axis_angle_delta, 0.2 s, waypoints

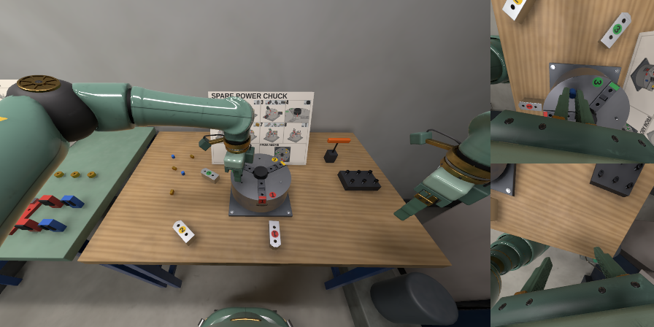R 350 -385 196, 0 0 -100, 52 -86 0, 80. L 483 25 136, 0 1 -100, 99 -17 -1, 13. Base. Camera 153 0 537, 69 1 -72, 1 -100 0

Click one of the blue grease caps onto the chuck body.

right position: 0.0 0.1 0.0
left position: 0.0 -0.9 -0.2; rotation: -0.92 -0.39 -0.03 0.4; gripper: 0.0
base: 0.0 0.0 0.0
